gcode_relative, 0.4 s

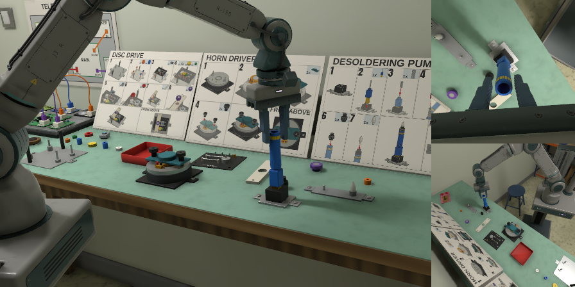R 312 -521 161, 0 0 -100, -55 84 0, 35. Base. Camera -769 -611 518, 93 19 -32, 18 -98 -8

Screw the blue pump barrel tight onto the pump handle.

G91 G1 X0.6 Y0.5 Z0.4 A0.0 B0.2 C51.1 S34.7
